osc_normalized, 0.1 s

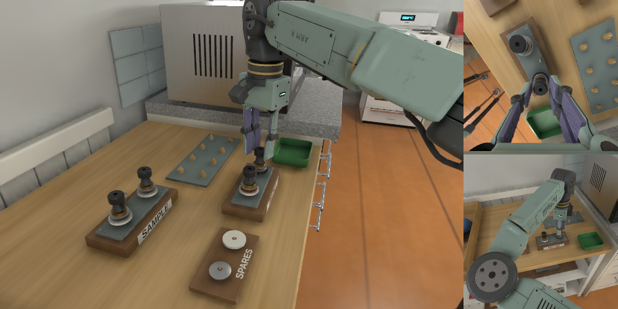R 701 0 91, 0 0 -100, 88 -48 0, 32. Camera 620 544 369, 22 -85 -48, -97 -26 1

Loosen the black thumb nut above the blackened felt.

[0.000, 0.000, 0.000, -0.004, -0.001, -0.318, 0.47]
